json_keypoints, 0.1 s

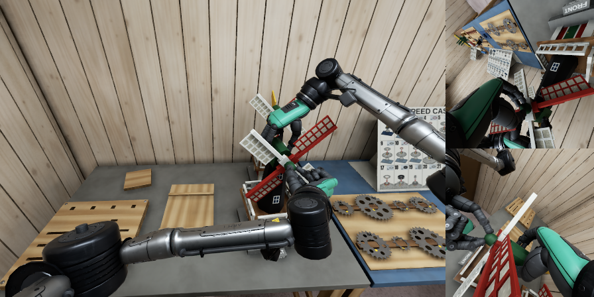R 555 -188 1172, 0 0 -100, -9 100 0, 43, tips 13 18 124, 23 75 125, 6 76 125, -10 43 56, -22 42 51. L 464 -199 1165, 100 9 -1, -7 86 51, 10, tips 13 -33 123, 24 -58 125, 6 -59 125, -10 -40 60, -21 -40 54. Base. Head -3 31. Camera 96 -5 1470, 84 -4 -53, -5 -100 0
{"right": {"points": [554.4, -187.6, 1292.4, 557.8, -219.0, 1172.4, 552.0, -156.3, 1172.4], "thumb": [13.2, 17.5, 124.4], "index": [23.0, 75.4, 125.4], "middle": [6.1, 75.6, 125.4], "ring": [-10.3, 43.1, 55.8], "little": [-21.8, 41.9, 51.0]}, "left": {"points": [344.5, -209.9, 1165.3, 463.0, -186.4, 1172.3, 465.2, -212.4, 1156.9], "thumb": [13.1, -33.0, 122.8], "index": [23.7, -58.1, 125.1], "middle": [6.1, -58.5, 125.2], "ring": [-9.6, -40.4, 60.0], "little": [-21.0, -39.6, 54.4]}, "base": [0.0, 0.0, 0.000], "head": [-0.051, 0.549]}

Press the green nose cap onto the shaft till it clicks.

{"right": {"points": [551.1, -187.5, 1291.0, 553.4, -211.6, 1171.0, 548.7, -163.6, 1171.0], "thumb": [19.5, 59.3, 110.3], "index": [21.6, 54.0, 120.2], "middle": [5.2, 54.9, 118.9], "ring": [-10.4, 43.2, 55.4], "little": [-22.0, 41.8, 51.5]}, "left": {"points": [354.9, -208.0, 1164.7, 473.6, -188.4, 1169.4, 475.2, -205.5, 1159.2], "thumb": [17.1, -34.0, 122.8], "index": [22.7, -54.1, 124.1], "middle": [5.8, -54.8, 123.4], "ring": [-9.6, -41.4, 61.0], "little": [-21.0, -39.6, 55.4]}}
